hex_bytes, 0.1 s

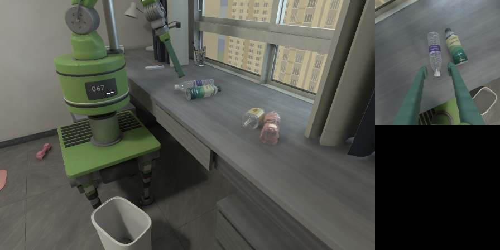R -48 348 1233, 35 93 15, 22 7 -97, 75. Camera 1279, 0 49 87, 100 1 0

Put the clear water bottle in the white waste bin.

80080080080080080076E
